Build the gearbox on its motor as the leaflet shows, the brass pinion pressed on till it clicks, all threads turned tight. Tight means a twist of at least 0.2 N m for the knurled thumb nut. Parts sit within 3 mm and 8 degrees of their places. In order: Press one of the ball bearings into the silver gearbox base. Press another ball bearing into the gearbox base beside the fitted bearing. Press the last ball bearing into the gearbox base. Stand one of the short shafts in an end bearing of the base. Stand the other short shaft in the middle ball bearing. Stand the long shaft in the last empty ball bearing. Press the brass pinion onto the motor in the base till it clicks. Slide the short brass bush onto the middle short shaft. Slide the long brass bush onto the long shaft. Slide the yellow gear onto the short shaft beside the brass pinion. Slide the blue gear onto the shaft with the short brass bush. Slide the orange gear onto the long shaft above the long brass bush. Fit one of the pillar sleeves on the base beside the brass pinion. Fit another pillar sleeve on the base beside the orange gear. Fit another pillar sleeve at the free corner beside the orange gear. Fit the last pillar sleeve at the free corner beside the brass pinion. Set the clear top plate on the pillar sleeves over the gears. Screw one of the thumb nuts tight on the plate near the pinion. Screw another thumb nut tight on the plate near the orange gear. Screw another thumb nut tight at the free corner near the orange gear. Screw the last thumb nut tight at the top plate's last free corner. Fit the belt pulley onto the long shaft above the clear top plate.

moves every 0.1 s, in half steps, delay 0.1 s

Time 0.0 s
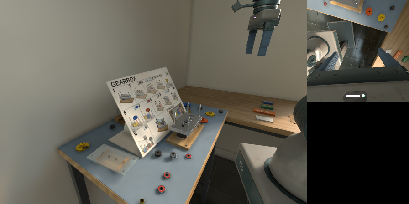C522 R590507387501600501524499597110e613442302

hold
R490504494500498500500
R475510484500496500500
R456526469500490500500
R440546457500486500460
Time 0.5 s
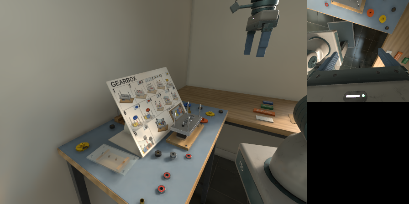C522 R587508385501600501522499597110e613442301

R428562449500484500460
R425568447500482500460
R423570446499480502470
R425572447499482502500
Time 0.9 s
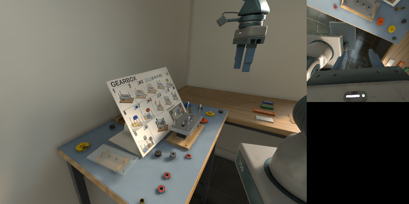C522 R573521375501600501510499599044e615443300

R425572447500482500500
R424572449500482500500
R422572448499480502500
R424572449499480502500
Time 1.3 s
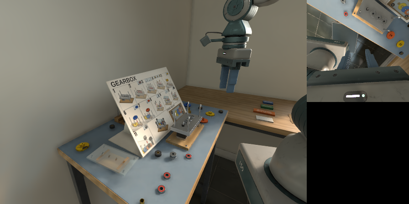C522 R557536364501600501497499600040e612441303

R425572447499482502500
R425572447499482502500
R424572449500482500500
R424570449500482500500
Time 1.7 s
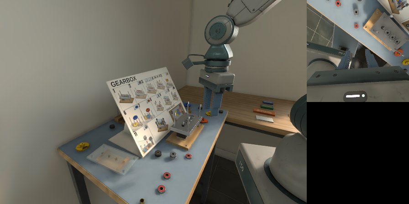C522 R542551353500600500484500599040e599439310

R424570449499482502500
R424572449499480502500
R423574450499480502500
R423574450499482502500
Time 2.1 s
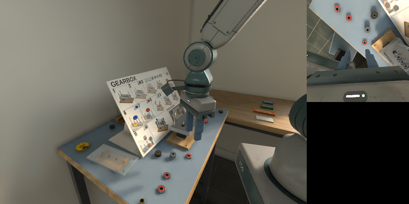C522 R526566342501600500471500596040e578439315

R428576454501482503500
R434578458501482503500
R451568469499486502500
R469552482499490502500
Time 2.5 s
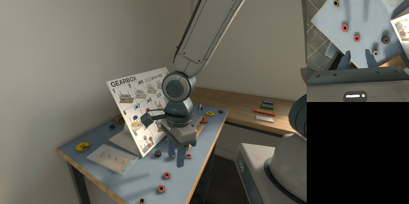C522 R512581333500600500459500591040e554444316

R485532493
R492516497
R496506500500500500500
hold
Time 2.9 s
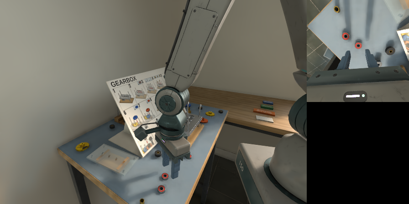C522 R509587331500600500456500590040e544449317

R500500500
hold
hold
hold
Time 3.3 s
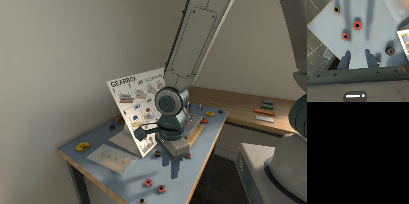C522 R509588331500600500456500590040e544449317

hold
R491488496500490500500
R476478489500480500500
R452476479500464500500
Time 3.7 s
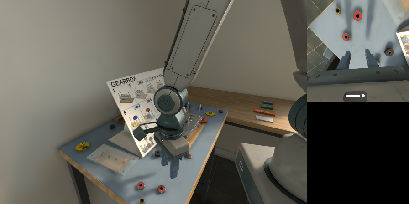C522 R508586331500600500452500588040e544449317

R434482470500452500500
R423494468500446500500
R428506468500450500500
R452520479500462500500
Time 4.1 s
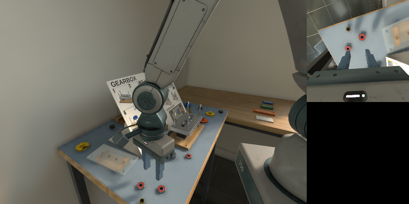C522 R495583325500600500426500568040e542450315

R476524489500478500500
R492518497499488502500
R497510501
hold
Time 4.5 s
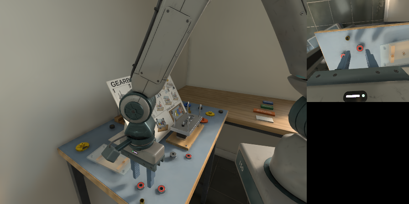C522 R490587322500600500417500555040e536454316

hold
hold
R494508498
R487516499
R488522497
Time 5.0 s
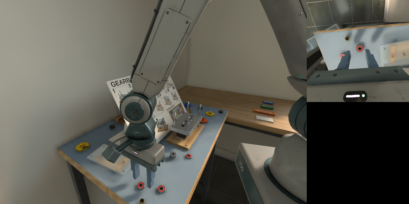C522 R489588322500600500417500556040e535454316

R494520498
R498516499
R499510502
hold
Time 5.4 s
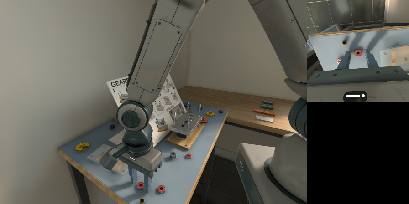C522 R488592322500600500417500556040e531457316

R500502500500500500460
R500500500
hold
hold
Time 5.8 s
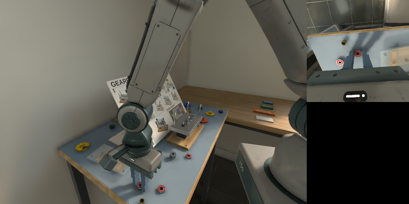C522 R488593322500600500417500556021e531457317

R502496501500502500500
R504482505500510500500
R509464513500524500500
R523448531500550500500
R539442551501574498500
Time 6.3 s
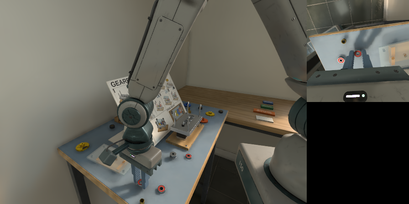C522 R488589323500600500421500562021e534455316

R549442565500588500500
R553444570500594500500
R555448573500596500500
R554450575501594498500
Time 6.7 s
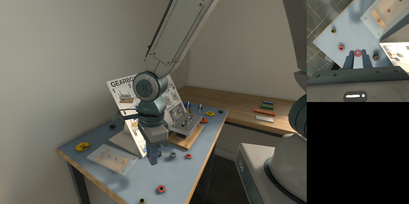C522 R497578335499600500468500595021e546448316

R554452575501594498500
R554454575499594497500
R556454576498594499500
R556454576500594500500
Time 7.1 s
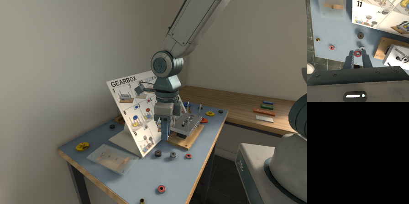C522 R508568351500600500534500594021e557443317

R556454576501594498500
R556456576501594498500
R556464579501594498500e516496505
R558478580500594500500e497502508
